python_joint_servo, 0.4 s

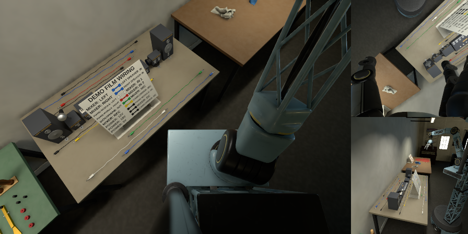R joints 19 28 29 78 -12 85 -80, 736 7 724, -12 0 -99, 0 100 0, 152, tips 0 -93 176, 30 125 157, 0 90 178, -30 125 157. Torso joints 787. Base. Head 0 69. Camera -6 204 1112, 36 0 -93, 0 -100 0
arm.servo_j([0.327, 0.483, 0.506, 1.354, -0.209, 1.487, -1.399])
arm.gripper.move(0.152)
arm.move_thumb(0.000, -0.093, 0.176)
arm.move_index(0.030, 0.125, 0.157)
arm.move_middle(0.000, 0.090, 0.178)
arm.move_ring(-0.030, 0.125, 0.157)
torso.move(0.787)
base.move(0.000, 0.000, 0.000)
head.move(0.000, 1.200)

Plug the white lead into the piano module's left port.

arm.servo_j([0.327, 0.486, 0.505, 1.350, -0.209, 1.489, -1.401])
arm.move_thumb(0.000, -0.092, 0.176)
arm.move_index(0.030, 0.125, 0.156)
arm.move_ring(-0.030, 0.125, 0.156)
base.move(-0.064, -0.001, 0.035)
head.move(0.000, 1.198)
